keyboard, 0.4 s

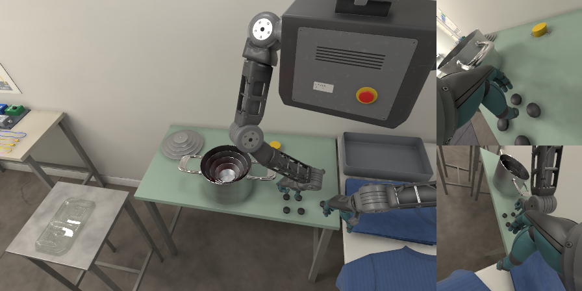R 322 956 521, 10 99 -14, -54 17 82, 79, tips 15 0 124, 21 93 125, 4 94 126, -12 94 122. L 204 1116 764, 1 100 -1, 73 -2 -68, 49, tips 15 -15 124, 24 -78 126, 7 -79 126, -10 -40 66. Base. Camera 1171, -8 71 70, 99 11 0

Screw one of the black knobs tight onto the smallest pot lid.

R> x1 L> a9 f32 w7 x1
